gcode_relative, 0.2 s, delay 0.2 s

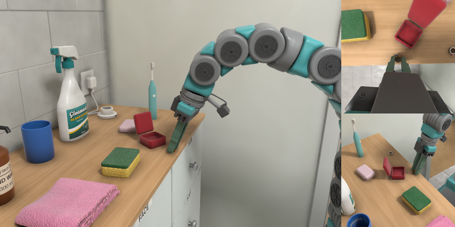R 514 -46 855, 34 -10 -93, -27 -96 0, 17. Camera 416 709 1193, 13 -94 -31, -99 -14 0

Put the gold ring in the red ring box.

G91 G1 X4.5 Y-3.1 Z21.3 A-0.2 B-0.2 C-5.1 S0.1
